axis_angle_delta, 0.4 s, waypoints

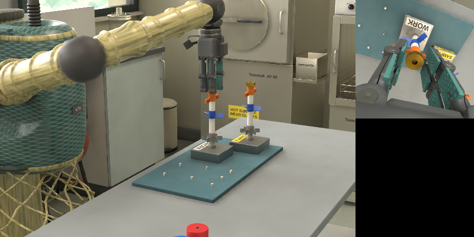R 687 13 243, 2 0 -100, 7 100 0, 34. Camera 1335 -1635 627, -41 87 -27, 91 42 -1

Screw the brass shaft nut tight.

position: 0.0 0.1 0.1; rotation: -0.02 0.00 1.00 45.4
